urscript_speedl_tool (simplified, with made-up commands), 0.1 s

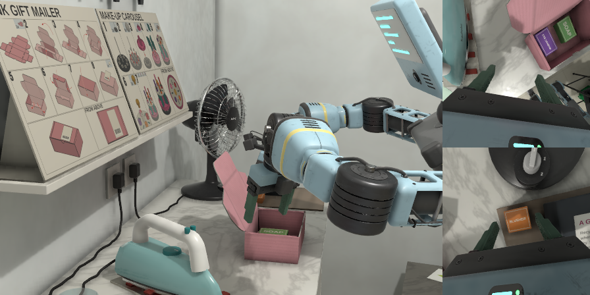R 119 498 1863, -33 94 7, 21 0 98, 77. L 105 402 1265, -15 94 30, 84 -3 54, 85. Base. Camera 558, 0 20 98, 100 -1 0

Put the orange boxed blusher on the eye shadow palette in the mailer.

right: speedl(in_tool([0.000, 0.010, 0.007, 0.00, 0.00, 0.00]), a=5)
right: rq_move(76)
left: speedl(in_tool([0.000, 0.000, 0.000, 0.00, 0.00, 0.00]), a=5)
left: rq_move(58)
set_base([0.000, 0.000, 0.00])
